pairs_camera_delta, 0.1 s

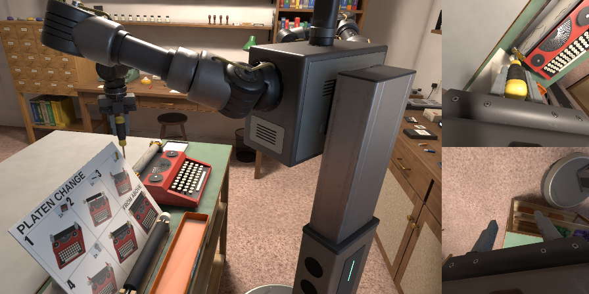R 272 -210 1426, -2 90 43, 29 42 -86, 70. L -330 -53 995, -2 90 44, 94 -13 31, 29. Base. Camera 1472, 2 -90 -44

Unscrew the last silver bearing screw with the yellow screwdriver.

R: position x=-1 y=+0 z=+0 | L: position x=+0 y=+2 z=+1 rotation rx=-0.3 ry=-0.5 rz=-0.4 grip=-29 | base forward=+0 left=+0 turn_left=+0.0
